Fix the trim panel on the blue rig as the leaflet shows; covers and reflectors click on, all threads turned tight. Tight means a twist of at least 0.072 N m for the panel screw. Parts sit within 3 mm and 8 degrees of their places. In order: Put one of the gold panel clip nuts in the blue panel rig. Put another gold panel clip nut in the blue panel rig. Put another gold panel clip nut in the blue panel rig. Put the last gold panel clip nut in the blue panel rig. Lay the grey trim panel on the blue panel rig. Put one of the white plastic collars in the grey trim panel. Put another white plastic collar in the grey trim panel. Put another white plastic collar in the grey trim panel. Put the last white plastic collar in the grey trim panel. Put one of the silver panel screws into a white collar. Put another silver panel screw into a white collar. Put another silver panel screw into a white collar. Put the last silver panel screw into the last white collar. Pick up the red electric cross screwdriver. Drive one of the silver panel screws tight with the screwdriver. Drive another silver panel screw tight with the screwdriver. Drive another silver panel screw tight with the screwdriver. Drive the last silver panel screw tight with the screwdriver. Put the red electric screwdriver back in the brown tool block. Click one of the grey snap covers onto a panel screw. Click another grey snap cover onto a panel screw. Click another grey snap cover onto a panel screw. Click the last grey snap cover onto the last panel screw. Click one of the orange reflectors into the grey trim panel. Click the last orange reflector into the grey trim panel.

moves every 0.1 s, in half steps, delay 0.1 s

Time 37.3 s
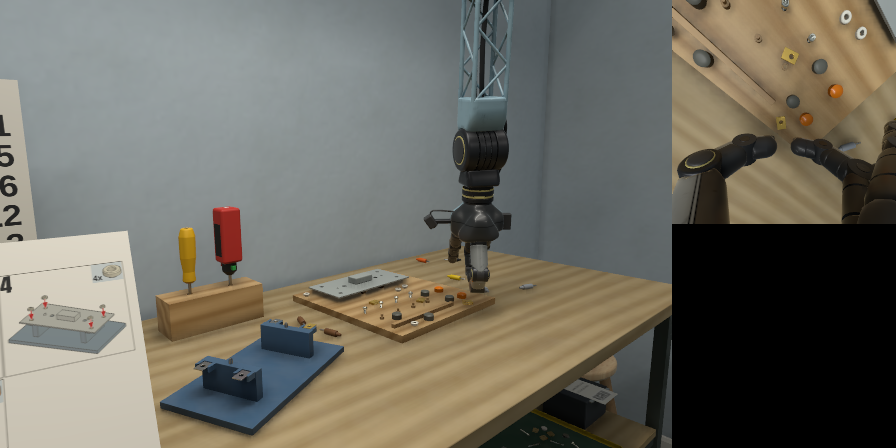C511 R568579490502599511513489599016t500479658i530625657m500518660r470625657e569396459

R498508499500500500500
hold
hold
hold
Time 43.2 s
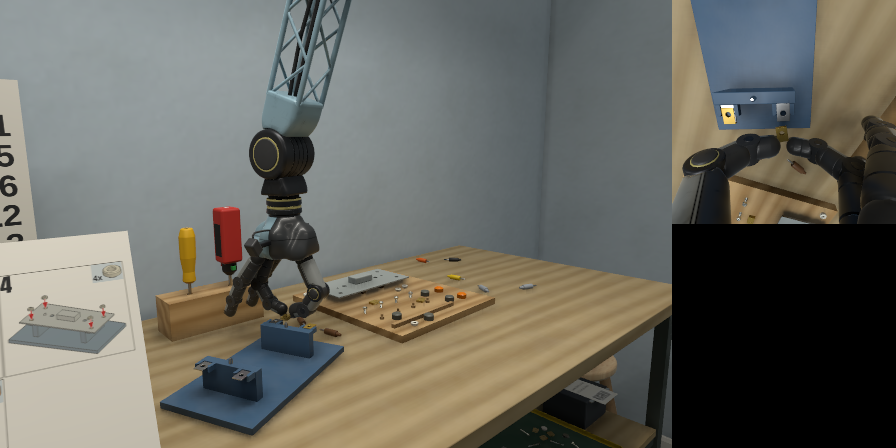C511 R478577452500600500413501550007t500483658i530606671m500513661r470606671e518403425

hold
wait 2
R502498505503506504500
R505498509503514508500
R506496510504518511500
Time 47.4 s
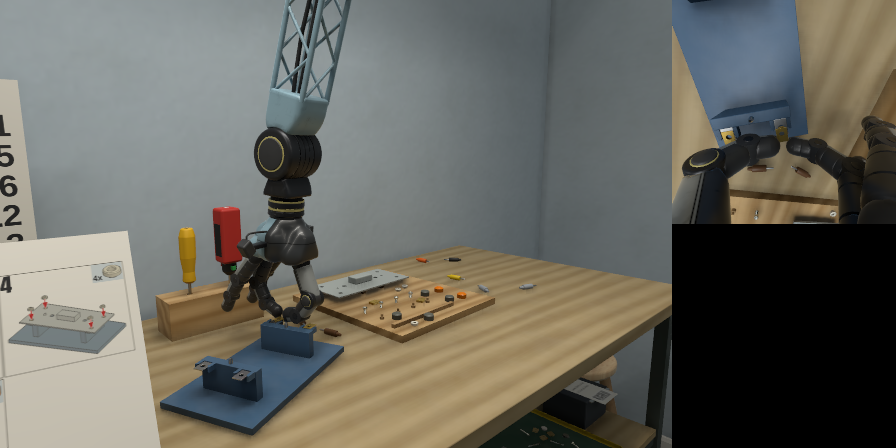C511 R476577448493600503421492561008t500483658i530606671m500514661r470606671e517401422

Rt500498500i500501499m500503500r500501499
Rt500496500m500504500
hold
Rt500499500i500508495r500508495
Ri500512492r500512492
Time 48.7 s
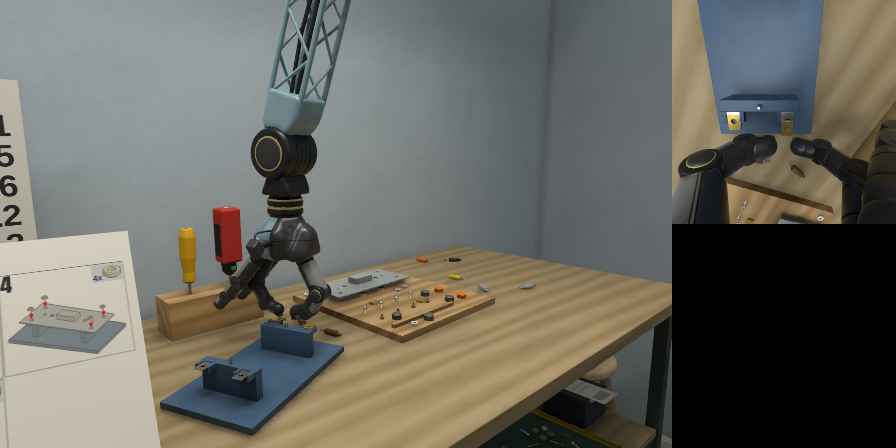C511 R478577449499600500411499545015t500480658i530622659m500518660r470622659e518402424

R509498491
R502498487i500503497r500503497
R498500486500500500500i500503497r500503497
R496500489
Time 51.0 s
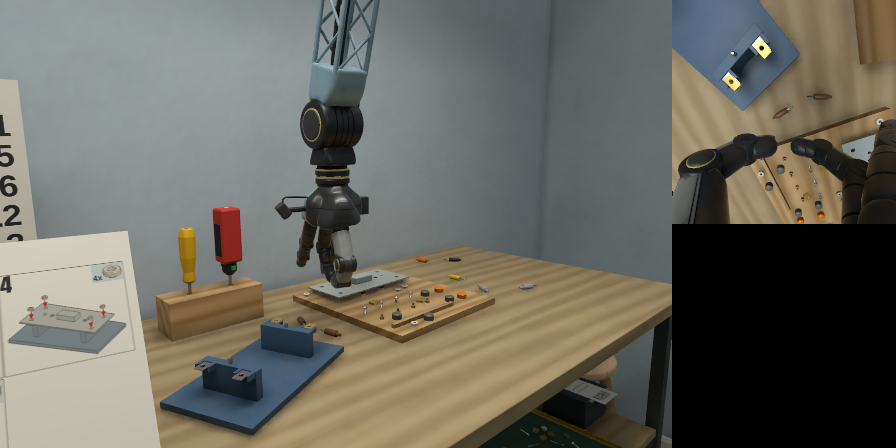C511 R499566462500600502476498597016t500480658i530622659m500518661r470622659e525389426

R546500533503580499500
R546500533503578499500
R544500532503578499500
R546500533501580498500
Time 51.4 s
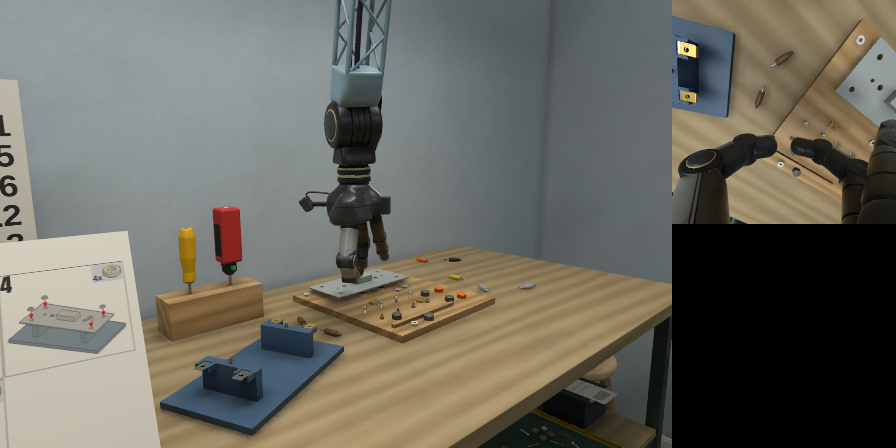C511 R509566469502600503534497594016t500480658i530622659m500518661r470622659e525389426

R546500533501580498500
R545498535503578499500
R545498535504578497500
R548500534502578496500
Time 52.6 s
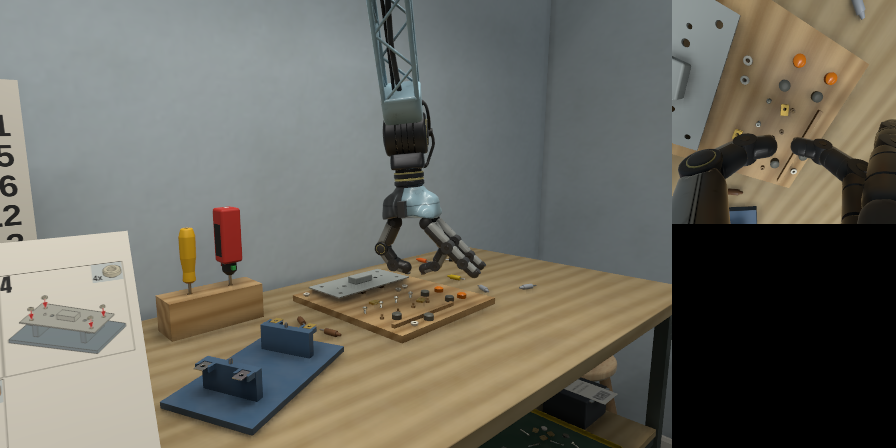C511 R540572491507600495588491453016t500480658i530622659m500518661r470622659e522407430

R502546501
R500524500502500501500
R500508500
hold
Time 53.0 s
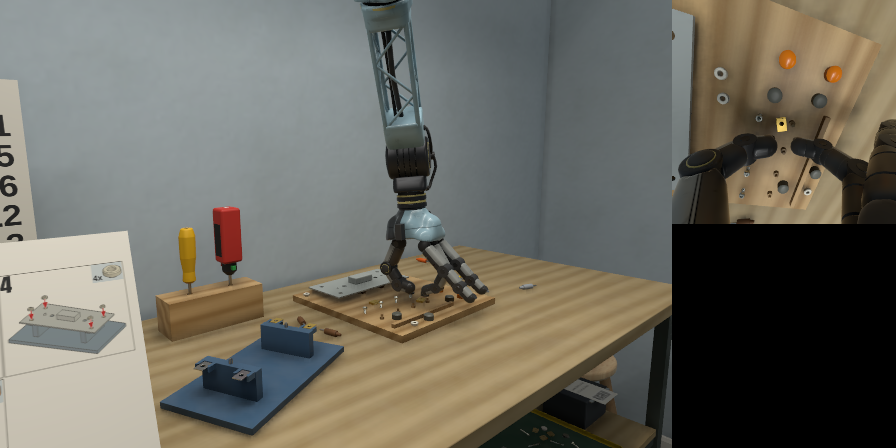C511 R541582492507600494580491441016t500480658i530622659m500518661r470622659e521417432

hold
hold
R502504505500502500500
R505506509
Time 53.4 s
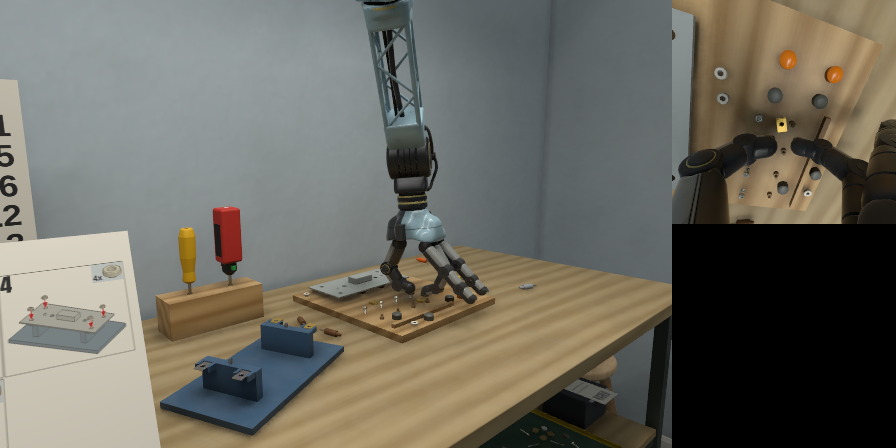C511 R541582492507600495581491442016t500480658i530622659m500518661r470622659e522417432

R505510507
R504512502
R501516498
R498518499
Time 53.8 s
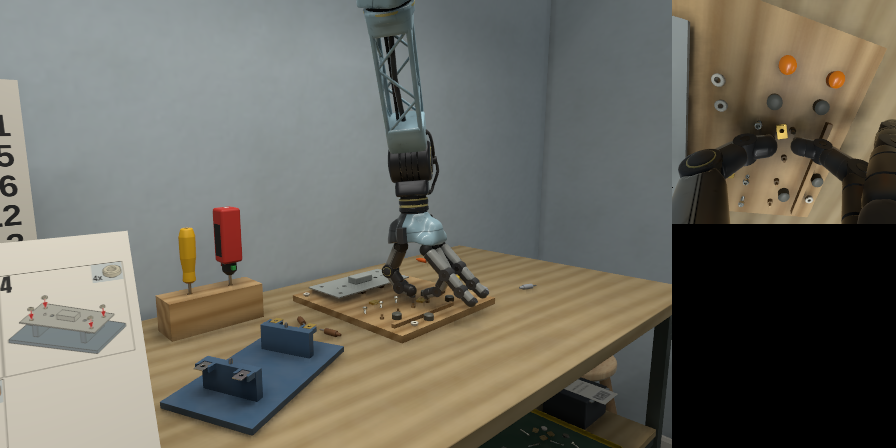C511 R542584493507600494580491441016t500480658i530622659m500518661r470622659e522419433

R500514500
R500508500
R500504500
hold
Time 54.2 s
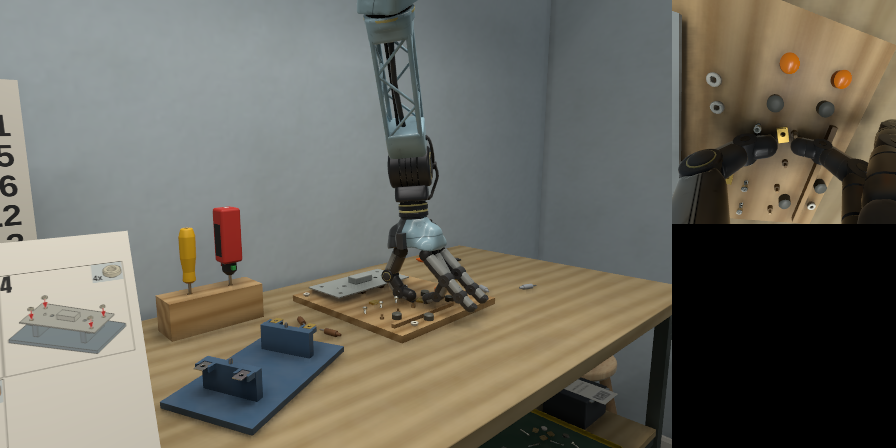C511 R541586493507600495580491441015t500480658i530622659m500518661r470622659e523421434

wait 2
Rt500502501i500502498m500496500r500502498
Rt500504501m500494500
hold
Rt500504500i500503497m500494499r500503497
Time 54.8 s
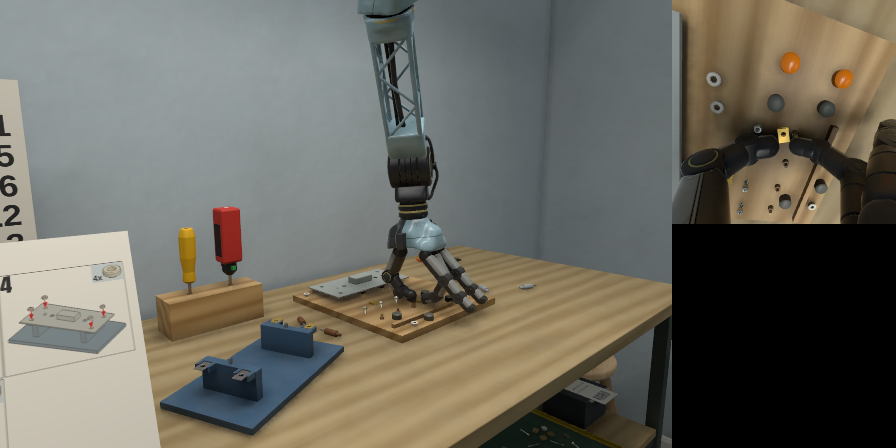C511 R541586493507600495580492441009t500483658i530621660m500515661r470621660e523421434

Rt500499500m500499499
Rt500500499i500502498m500496498r500502498
R503502499t500501499i500499501r500499501
R502498501i500497502m500496498r500497502
R502486501i500497503r500497503
R500470500i500497502m500497499r500497502
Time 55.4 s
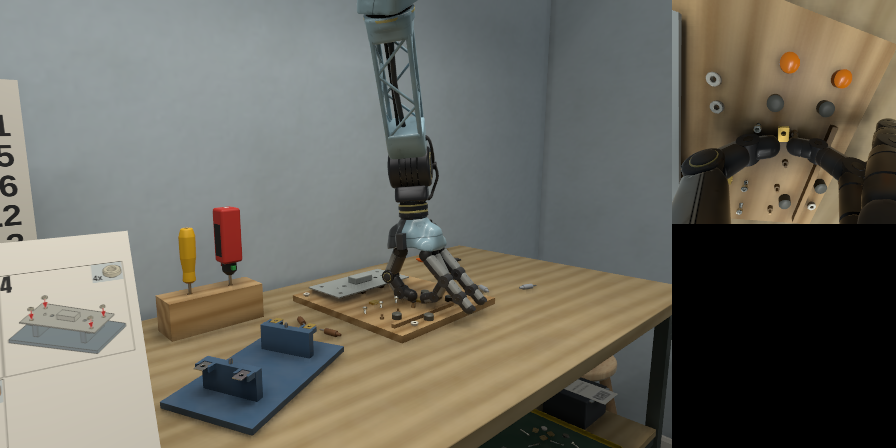C511 R541586493507600495580491441007t500483657i530619662m500513660r470619662e523421434

R500448500500486500500i500495503r500495503
R499424497500460500500
R491418487500438500500i500495503r500495503
R475430464500426500500
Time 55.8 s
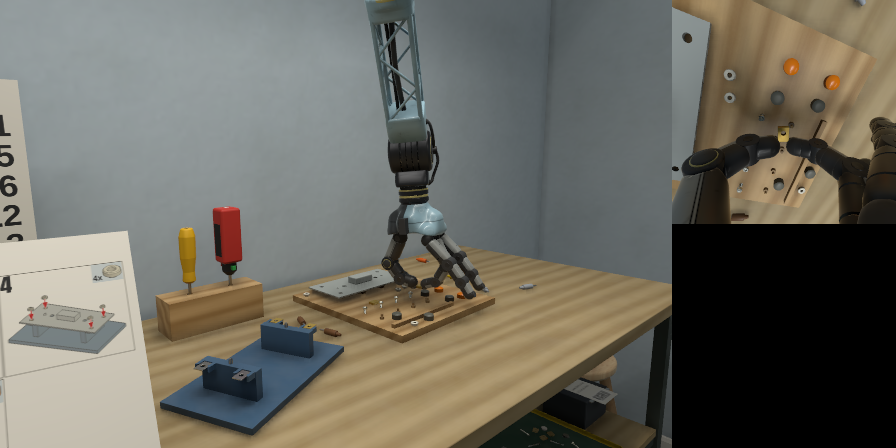C511 R542576493507600496587492451007t500483658i530613666m500513660r470613666e523411432

R463456447500422500500
R458480440498420499500
R459496438498420499500
R460500441497422501500t500503499i500498501r500498501
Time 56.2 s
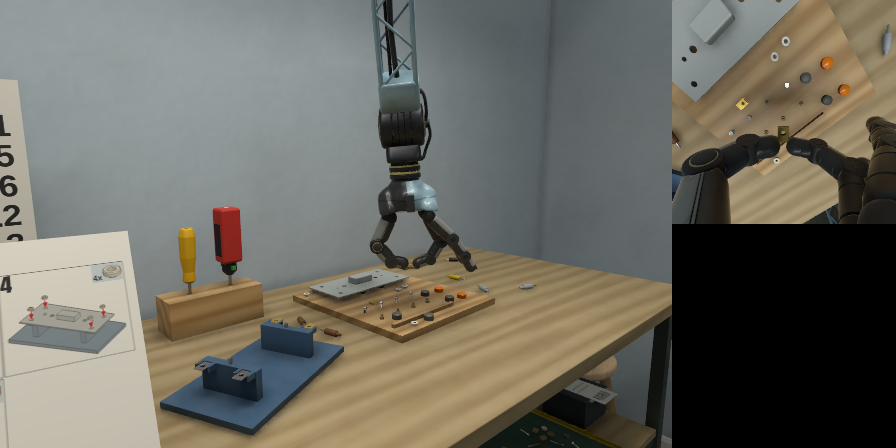C511 R535566484507600500600492505007t500483658i530610668m500513660r470610668e524395428

R461498443497422501500i500497502r500497502
R463500447497422501500m500496499
R463500447499422502500m500496498
R466500451499422502500
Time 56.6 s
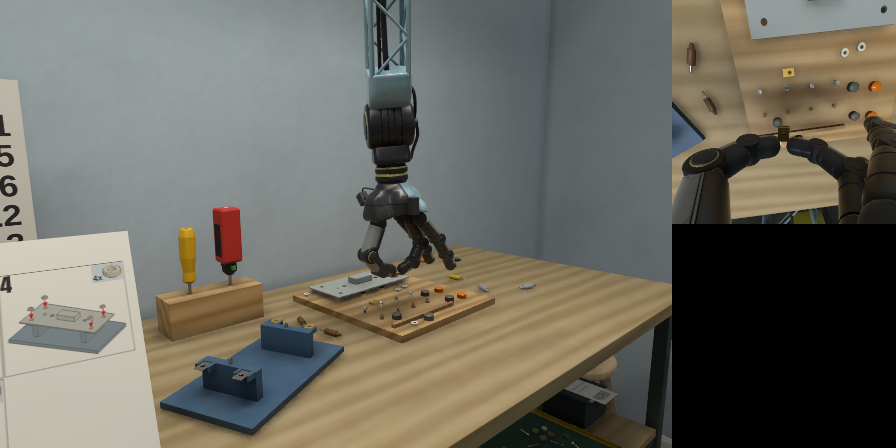C511 R527566472506600503580493559007t500483658i530608669m500513661r470608669e526389427

R466500450497420501500
R468500451497420501500
R467500453497422501500
R469500454497422501500
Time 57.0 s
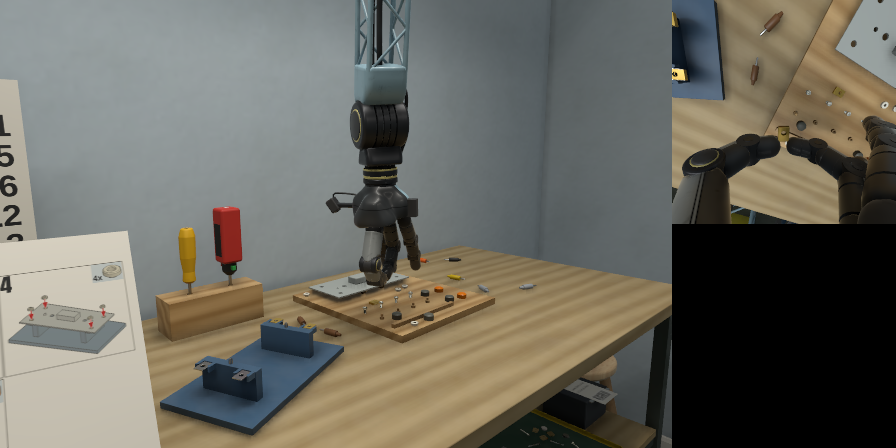C511 R519566461503600505534495594007t500483658i530607670m500513661r470607670e528386427

R469500454497422501500
R468500456499422502500
R471500455499422502500
R470500457498420499500
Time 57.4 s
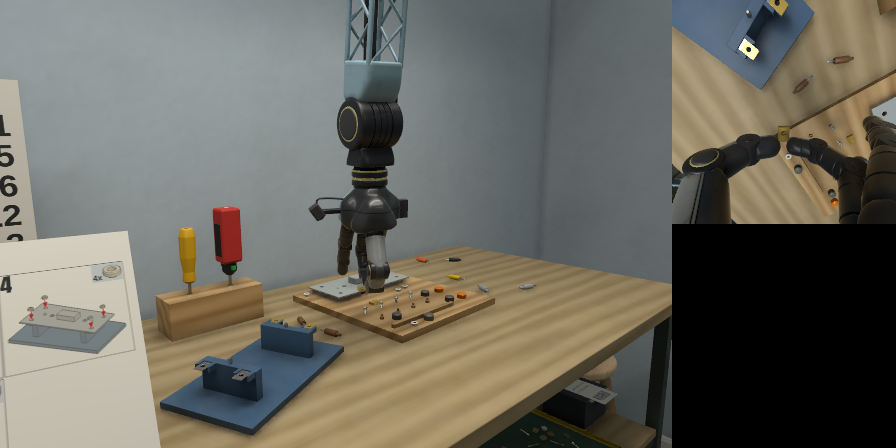C511 R513566452499600504478496597007t500483658i530607670m500513661r470607670e528384427

R470500457498420499500
R468500456498422499500
R470498457498422499500
R470498457498422499500
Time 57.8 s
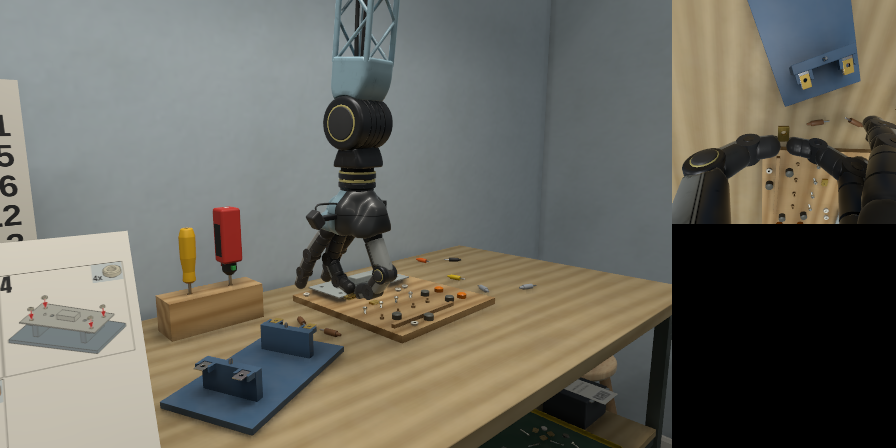C511 R506566443498600502428497569007t500483658i530607670m500513661r470607670e526384425

R470500457500422500500
R470500457500420500500
R470500457498420499500
R470500457498422499500
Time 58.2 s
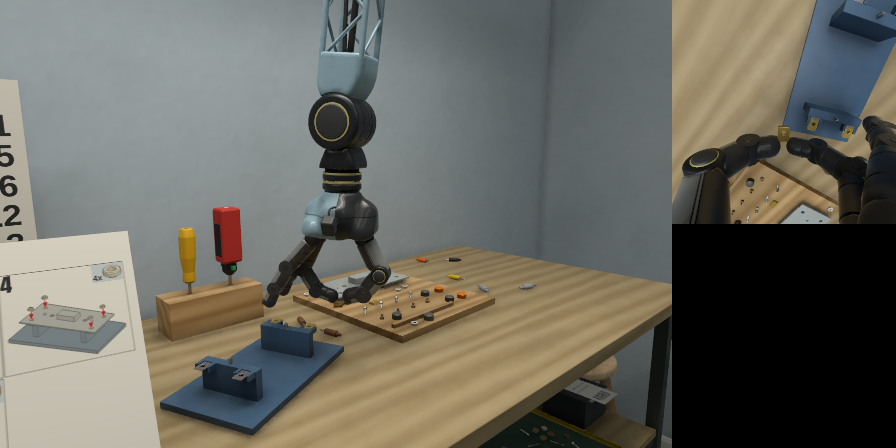C511 R500566434497600500402497517007t500483658i530607670m500513661r470607670e524383422

R470500457500422500500
R468500456500422500500
R467500453500422500500
R467500453500422500500
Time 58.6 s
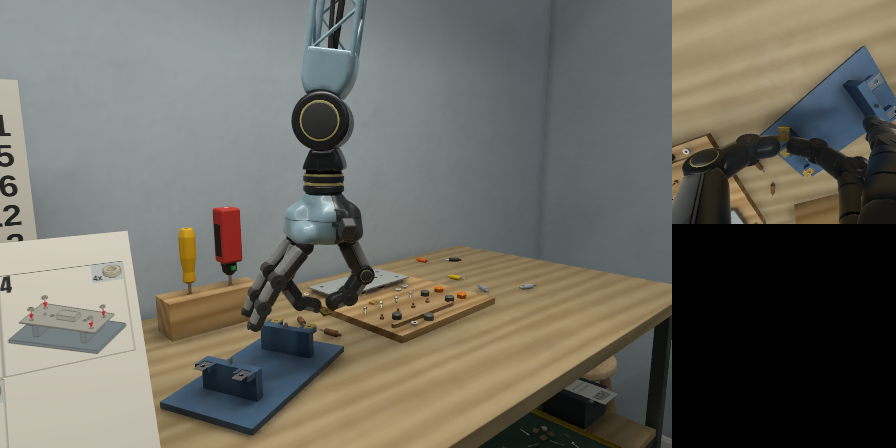C511 R493566425498600498408497461007t500483658i530607670m500513661r470607670e522384420

R467500453501420498500
R467500453501420498500
R466500451500422500500
R466500451500422500500
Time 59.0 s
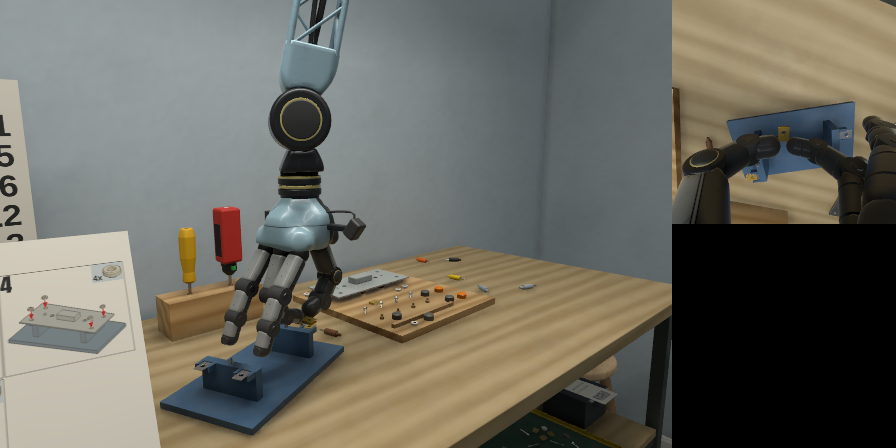C511 R486566415500600498445498416007t500483658i530607670m500513661r470607670e520386418

R464500450502422501500
R461500446502420501500
R461500443500420500500
R461500443500422500500e496526509
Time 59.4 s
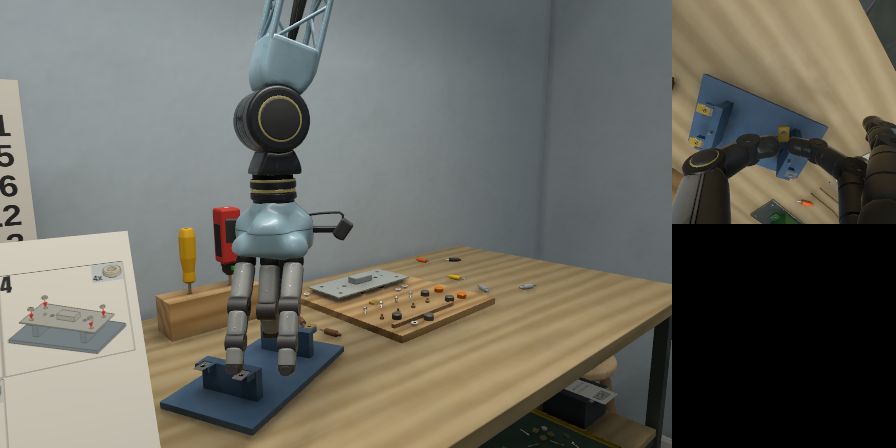C511 R479566405501600499500499400007t500483658i530607670m500513661r470607670e517388416

R458500440499422502500e492524503
R453500436501422503500e486524493
R453508431501422503500e479534488
R456524435499424502500e474546485
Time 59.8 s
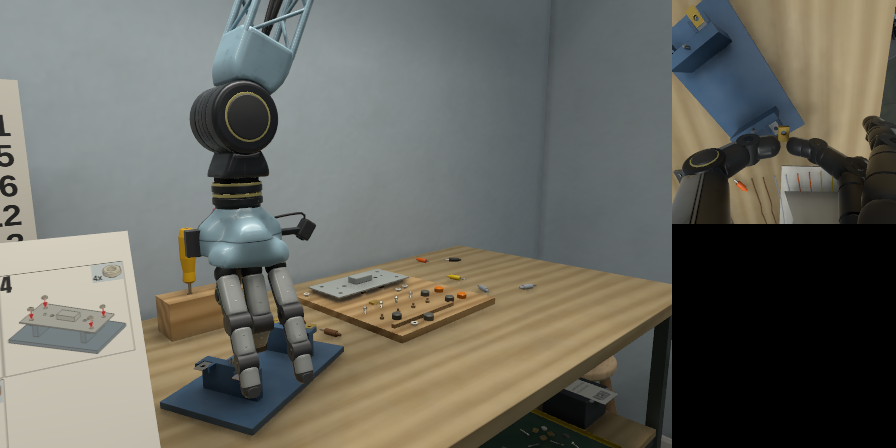C511 R470566392501600499555499417007t500483658i530607670m500513661r470607670e515393417

R467540458499440502500e476554491
R488554488500464500500
R504548511499484502500
R511528523499494502500
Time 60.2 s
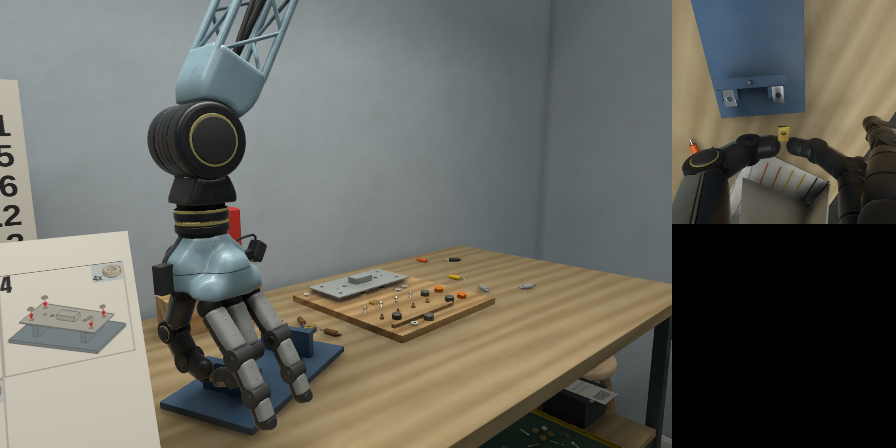C511 R463573383501600500585499447007t500483658i530607670m500513661r470607670e511404415

R508508520
R506502510m500498499
Ri500501499r500501499
Ri500502499r500502499
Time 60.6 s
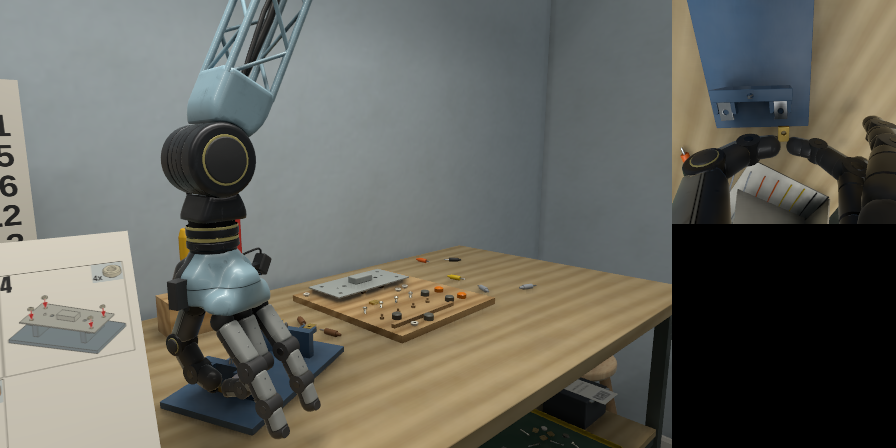C511 R465577387501600499587499450007t500483658i530607670m500513661r470607670e512406417

Rm500497499
hold
hold
hold
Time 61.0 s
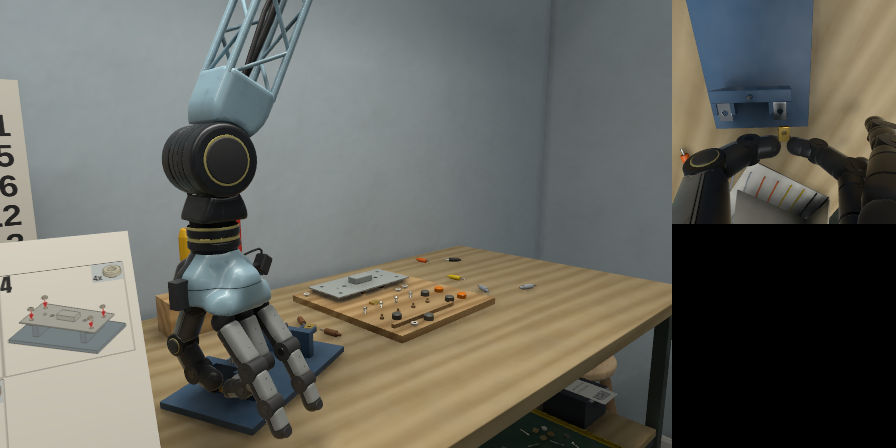C511 R465577387500600499586499450007t500484658i530609669m500513661r470609669e511406417

R491498496500492487500i500501499r500501499
R486498491496486476500
R491498496494490480500
R500500504
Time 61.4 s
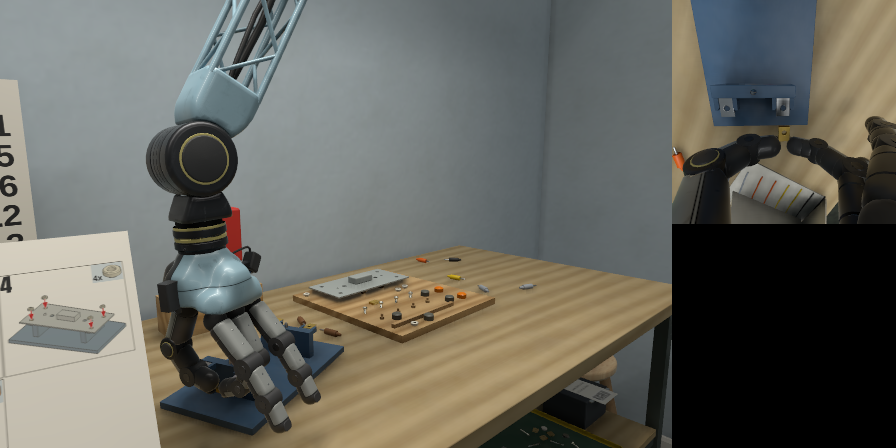C511 R464577386509600498588491454007t500484658i530610668m500513661r470610668e512411420

R505498509
R504500506
R502500505
hold
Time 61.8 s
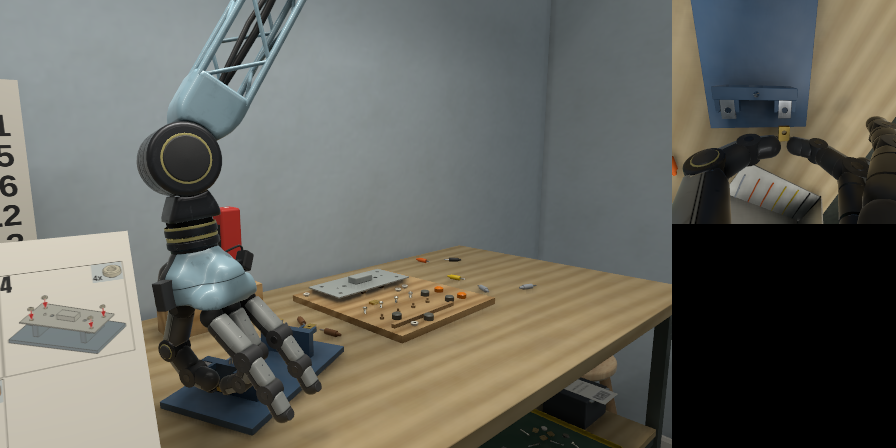C511 R464577387513599497589488456007t500484658i530610668m500513661r470610668e513413422

hold
hold
hold
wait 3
R503500504501500498500
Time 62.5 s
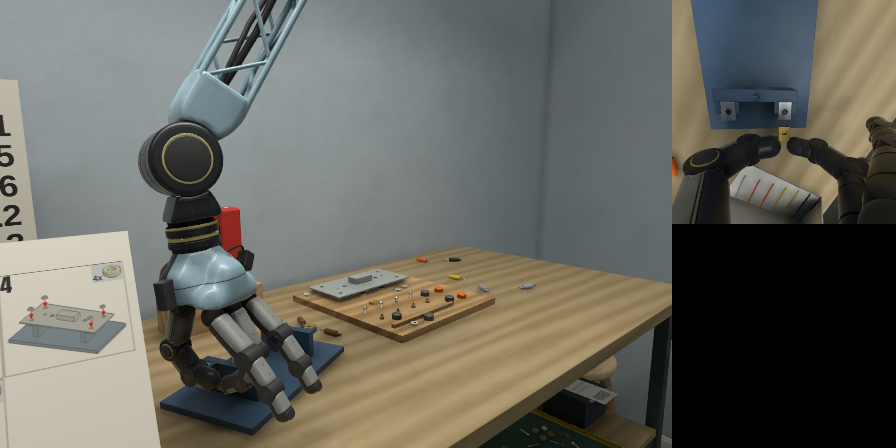C511 R464577387512599497589488456007t500484658i530610668m500514661r470610668e514413422

R504500506
R504498506501498498500
R502498505
R503500504501500498500
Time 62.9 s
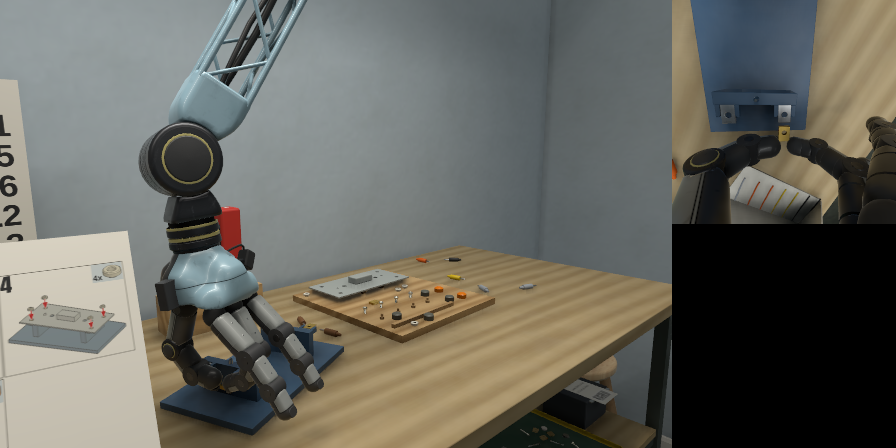C511 R465577388514599498589487456007t500484658i530610668m500514661r470610668e514413422

R503500504
R502500505
R502500505
R502500505
